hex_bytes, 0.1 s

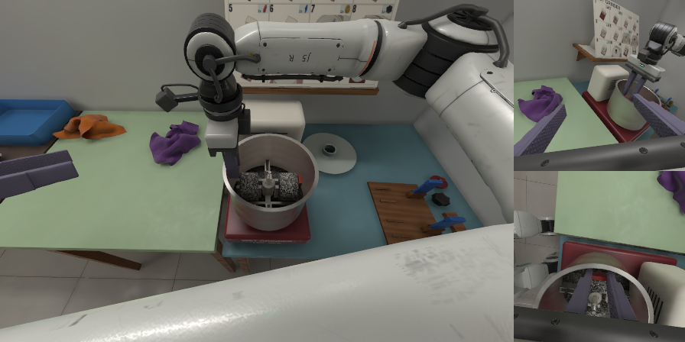R -55 361 263, 1 100 0, 1 0 100, 27. L -331 247 189, 68 34 65, 73 -42 -54, 128. Base. Camera 593, 0 82 57, 100 0 0

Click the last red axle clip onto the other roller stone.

800800800800800800FF5800800800800800800000800800800
